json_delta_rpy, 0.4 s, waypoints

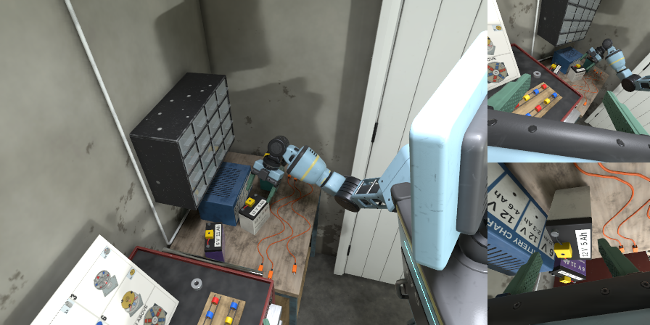R 466 -543 143, 40 31 -86, -83 52 -20, 85. L 480 86 414, 23 -93 -28, -96 -27 12, 110. Base. Camera 397 331 1077, 10 -75 -66, -99 -5 -9

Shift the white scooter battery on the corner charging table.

{"right": {"position": {"x": 20.2, "y": 23.9, "z": -46.3}, "rotation": {"roll": 7.7, "pitch": 8.5, "yaw": -0.1}}, "left": {"position": {"x": 0.1, "y": 0.4, "z": -0.3}}, "base": {"forward": -0.1, "left": 0.1, "turn_left": 0.0}}
